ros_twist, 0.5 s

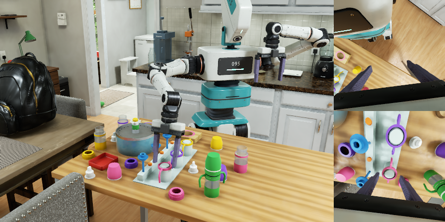R 619 -507 89, 21 -16 -97, 61 79 0, 74. L 276 129 316, 0 0 -100, 0 100 0, 128. Base. Camera 1735 -760 715, -92 22 -33, 23 97 0

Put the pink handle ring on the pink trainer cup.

right_twist: {linear: {x: -0.001, y: 0.001, z: -0.021}, angular: {x: 0.00, y: 0.00, z: 0.01}}
right_gripper: {position: 0.074}
left_twist: {linear: {x: 0.000, y: 0.000, z: 0.000}, angular: {x: 0.00, y: 0.00, z: 0.00}}
left_gripper: {position: 0.128}
cmd_vel: {linear: {x: 0.000, y: 0.000}, angular: {z: 0.000}}
